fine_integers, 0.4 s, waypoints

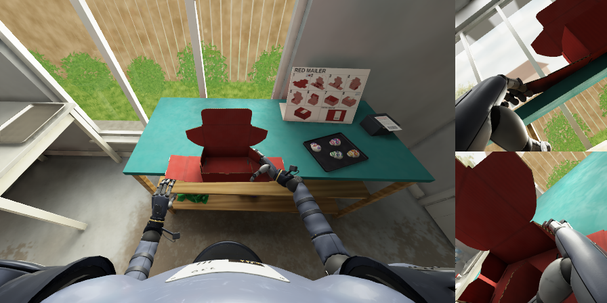R 505 -91 849, 0 100 -9, 100 0 0, 96, tips 15 -37 106, 21 130 107, 4 130 108, -13 131 104, -28 119 89. L 422 258 764, 91 -17 -38, -37 7 -92, 77, tips 15 -1 124, 21 -93 125, 4 -93 125, -12 -94 122, -27 -91 108. Base. Head 0 53. Camera 117 1 1449, 61 0 -79, 0 -100 0
50489,-9137,84922,-12778,-12797,-11622,9600,1516,-3656,10598,2115,13029,10682,408,13020,10821,-1271,13075,10439,-2770,11878,8911,42173,25818,76365,-13718,16521,-11083,7712,1512,-67,12407,2124,-9298,12508,397,-9259,12534,-1239,-9359,12161,-2708,-9116,10843,0,0,0,0,9208

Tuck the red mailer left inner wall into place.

50691,-9131,83225,-12460,-12115,-11573,9600,1267,-3347,10801,2114,12684,10923,405,12991,10863,-1270,13074,10444,-3276,11801,9046,43499,25313,81334,-11613,18761,-12672,8002,1511,33,12407,2125,-9352,12508,397,-9454,12534,-1239,-9459,12161,-2808,-9617,10643,-5,5,0,2,9207
